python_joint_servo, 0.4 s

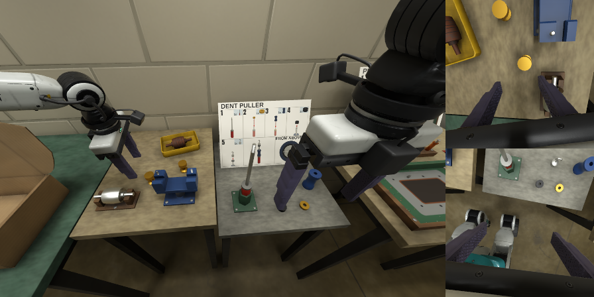R joints 116 56 -83 134 -59 100 -99, 280 -200 214, 0 0 -100, 0 -100 0, 128. L joints 119 40 -126 97 -77 68 143, 517 238 94, 13 3 -99, -99 -7 -13, 72. Torso joints 322. Base. Camera 152 -10 476, 73 -9 -68, -12 -99 0
right.servo_j([2.032, 0.983, -1.456, 2.338, -1.033, 1.737, -1.725])
right.gripper.move(0.128)
left.servo_j([2.075, 0.700, -2.199, 1.695, -1.337, 1.190, 2.503])
left.gripper.move(0.072)
torso.move(0.322)
base.move(0.000, 0.000, 0.000)

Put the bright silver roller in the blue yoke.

right.servo_j([2.034, 0.982, -1.455, 2.336, -1.031, 1.740, -1.725])
left.servo_j([2.087, 0.949, -2.163, 1.851, -1.361, 1.326, 2.356])
torso.move(0.320)
